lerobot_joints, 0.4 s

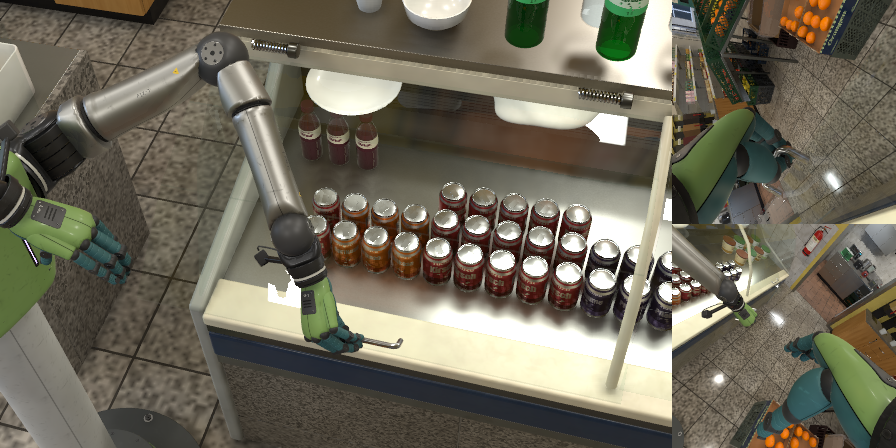R joints 134 27 -78 102 106 -89 55, 390 0 1393, 0 0 -100, 89 45 0, 96, tips 15 -12 123, 21 106 124, 4 106 125, -13 107 122, -28 104 102. L joints 121 44 -142 97 92 -20 -36, 645 258 1028, 54 31 -78, -28 94 19, 0, tips 14 -45 122, 22 -48 125, 4 -47 124, -13 -55 123, -27 -49 110. Camera 1163 -440 2437, -37 50 -78, 84 54 -6
{"right_j1.pos": 134.1, "right_j2.pos": 27.2, "right_j3.pos": -78.0, "right_j4.pos": 101.7, "right_j5.pos": 106.2, "right_j6.pos": -88.8, "right_j7.pos": 55.4, "right_grip.pos": 100, "right_thumb_x.pos": 14.9, "right_thumb_y.pos": -12.0, "right_thumb_z.pos": 123.1, "right_index_x.pos": 21.1, "right_index_y.pos": 105.6, "right_index_z.pos": 124.2, "right_middle_x.pos": 3.9, "right_middle_y.pos": 106.3, "right_middle_z.pos": 125.3, "right_ring_x.pos": -12.6, "right_ring_y.pos": 106.7, "right_ring_z.pos": 121.6, "right_little_x.pos": -28.2, "right_little_y.pos": 104.3, "right_little_z.pos": 102.2, "left_j1.pos": 121.5, "left_j2.pos": 44.0, "left_j3.pos": -141.5, "left_j4.pos": 97.3, "left_j5.pos": 91.5, "left_j6.pos": -19.8, "left_j7.pos": -35.8, "left_grip.pos": 0, "left_thumb_x.pos": 13.8, "left_thumb_y.pos": -44.6, "left_thumb_z.pos": 122.4, "left_index_x.pos": 21.7, "left_index_y.pos": -48.1, "left_index_z.pos": 124.9, "left_middle_x.pos": 3.5, "left_middle_y.pos": -47.5, "left_middle_z.pos": 123.7, "left_ring_x.pos": -13.1, "left_ring_y.pos": -55.3, "left_ring_z.pos": 122.6, "left_little_x.pos": -27.3, "left_little_y.pos": -49.4, "left_little_z.pos": 109.6}

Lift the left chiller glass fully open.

{"right_j1.pos": 134.1, "right_j2.pos": 27.2, "right_j3.pos": -78.1, "right_j4.pos": 101.6, "right_j5.pos": 106.1, "right_j6.pos": -88.8, "right_j7.pos": 55.4, "right_grip.pos": 100, "right_thumb_x.pos": 14.9, "right_thumb_y.pos": -12.0, "right_thumb_z.pos": 123.1, "right_index_x.pos": 21.1, "right_index_y.pos": 105.6, "right_index_z.pos": 124.2, "right_middle_x.pos": 3.9, "right_middle_y.pos": 106.3, "right_middle_z.pos": 125.3, "right_ring_x.pos": -12.6, "right_ring_y.pos": 106.7, "right_ring_z.pos": 121.6, "right_little_x.pos": -28.2, "right_little_y.pos": 104.3, "right_little_z.pos": 102.2, "left_j1.pos": 123.6, "left_j2.pos": 50.5, "left_j3.pos": -129.5, "left_j4.pos": 96.2, "left_j5.pos": 106.5, "left_j6.pos": -28.0, "left_j7.pos": -47.8, "left_grip.pos": 0, "left_thumb_x.pos": 20.6, "left_thumb_y.pos": -77.7, "left_thumb_z.pos": 102.3, "left_index_x.pos": 18.0, "left_index_y.pos": -26.5, "left_index_z.pos": 112.9, "left_middle_x.pos": 5.1, "left_middle_y.pos": -38.9, "left_middle_z.pos": 118.6, "left_ring_x.pos": -11.8, "left_ring_y.pos": -47.5, "left_ring_z.pos": 119.8, "left_little_x.pos": -27.2, "left_little_y.pos": -49.4, "left_little_z.pos": 109.6}
